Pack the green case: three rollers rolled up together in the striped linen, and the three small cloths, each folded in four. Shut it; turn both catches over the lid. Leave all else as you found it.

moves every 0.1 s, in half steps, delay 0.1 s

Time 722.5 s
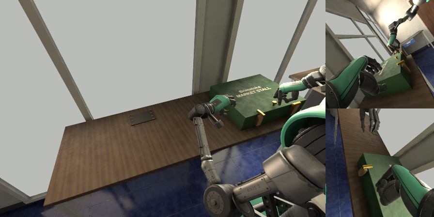C539 R646634412495600503411494545000t521544581i518546624m506543574r490540566l478538560e750580373 L573627400556574537438567459045t515483625i521423626m504423625r488423622l472421609e538632296

R558500503i500502501
R559500506i500502501
R558502508
R558506512
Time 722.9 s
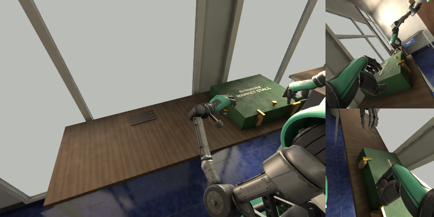C539 R656633413495600503411494545000t521544580i518547624m506543574r490540566l478538560e754576365 L572627400556574537438567459045t515483625i521423626m504423625r488423622l472421609e538632296

R558508512
R556508511
R550506510
R543506509
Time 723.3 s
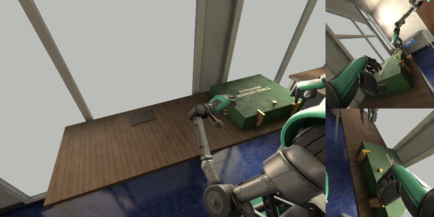C539 R667635415495600502411494545000t521544580i518548625m506543574r490540566l478538560e758572356 L573627400556574537438567459045t515483625i521423626m504423625r488423622l472421609e538632296

R534504508
R525504505
R512502502
hold
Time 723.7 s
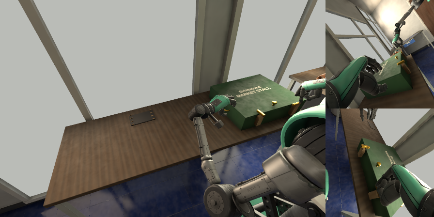C539 R674636417495600502411494545000t521544580i518548625m506543574r490540566l478538560e759569352 L573627400556574537438567459045t515483625i521423626m504423625r488423622l472421609e538632296

hold
R502510501
R503520502
R506528501
R504526500
